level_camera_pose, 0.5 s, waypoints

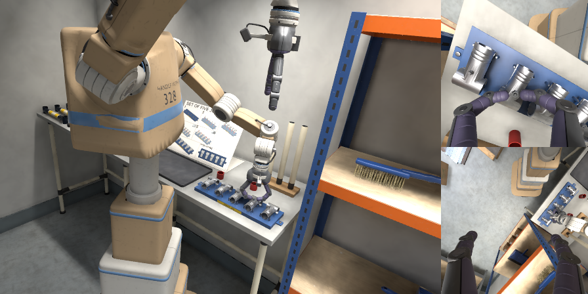R 129 129 634, 0 100 0, 8 0 100, 126, tips 0 -74 146, 0 74 147. L 203 623 953, -1 100 0, -99 -1 10, 16, tips 0 17 130, 0 -16 131. Base. Camera 670, 4 39 92, 99 -10 0
R532532408500600500508500600126t500500500i500500500 L551656488499600500401499510016t500500500i500500500 B500500500

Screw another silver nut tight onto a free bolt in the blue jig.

L551656488500600500413500550002t500494499i500507500
